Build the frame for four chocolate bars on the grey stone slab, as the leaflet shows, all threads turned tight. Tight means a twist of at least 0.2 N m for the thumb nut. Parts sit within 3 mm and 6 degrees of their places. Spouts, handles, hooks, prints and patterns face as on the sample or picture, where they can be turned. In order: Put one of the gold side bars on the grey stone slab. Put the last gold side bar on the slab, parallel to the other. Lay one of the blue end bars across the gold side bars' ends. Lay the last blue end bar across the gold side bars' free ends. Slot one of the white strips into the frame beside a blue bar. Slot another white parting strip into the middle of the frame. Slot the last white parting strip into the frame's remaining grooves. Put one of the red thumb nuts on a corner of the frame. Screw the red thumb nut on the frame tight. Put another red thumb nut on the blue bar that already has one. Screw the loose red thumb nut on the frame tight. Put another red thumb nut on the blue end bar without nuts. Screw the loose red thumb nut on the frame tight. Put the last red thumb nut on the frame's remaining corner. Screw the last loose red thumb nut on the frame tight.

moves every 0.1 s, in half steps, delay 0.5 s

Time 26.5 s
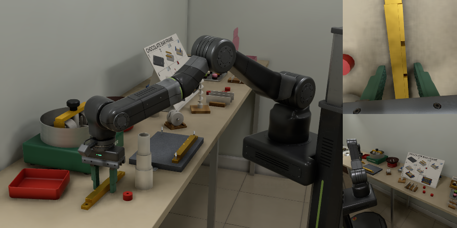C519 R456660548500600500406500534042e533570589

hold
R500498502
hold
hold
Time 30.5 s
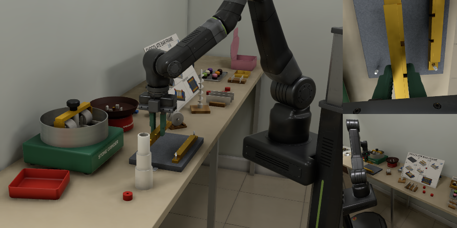C519 R490639600501600500595500468020e559523622

R501500520500502500500
R499500536498502498500
R497502551497500496500
R493502566499500494500
R493504570
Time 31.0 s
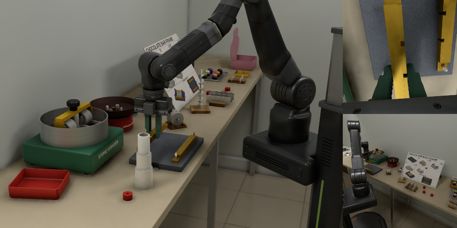C519 R488640601500600500595500468020e558523622

R496508559499502496500
R498512543
R499518522500500498500
R501520508
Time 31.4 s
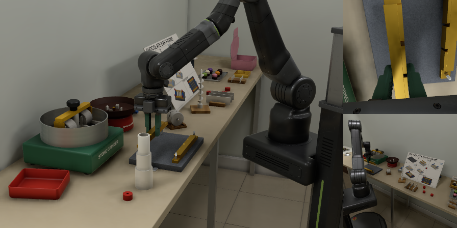C519 R487641609502600499595498468020e556523627

R502518502
R500514502498500498500
R500512502494500499500
R500510502492500501500
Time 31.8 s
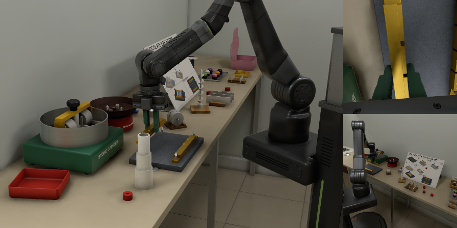C519 R486643621505600499594495467020e553524630

R502510502492500503500
R502514502
R502516502500502502500
R500518500505500503500
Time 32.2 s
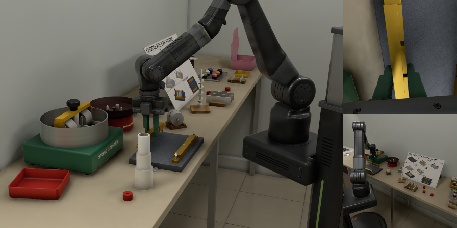C519 R486647621506600497594493467020e550526630

R500516502509500505500
R502512500511500507500
R502508500509502505500
R500506500503502504500
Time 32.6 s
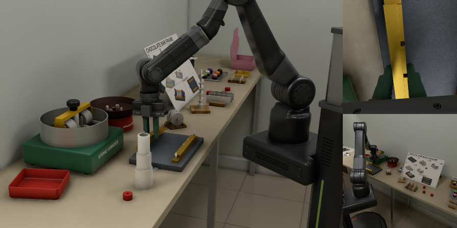C519 R486651621505600493594493467020e549527630

hold
hold
hold
E491502
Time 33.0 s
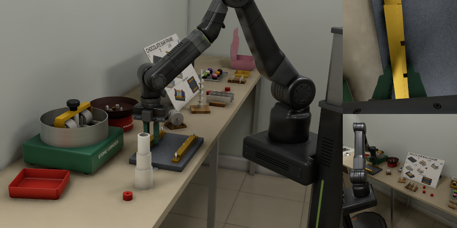C519 R486654621501600500595499467020e548528628

E468508
E438516
E414521
E410522
E428518
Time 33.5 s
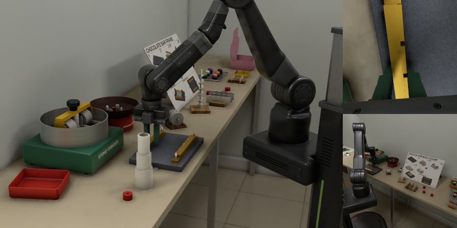C519 R486655621500600501594500467020e548528628

hold
hold
hold
hold
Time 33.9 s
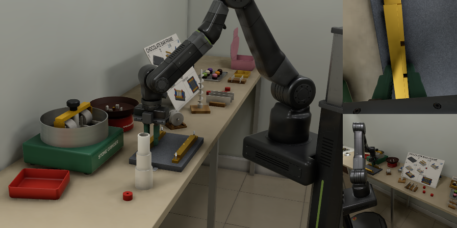C519 R486655621500600501594500467020e548528628

hold
hold
hold
R501500502498500501514
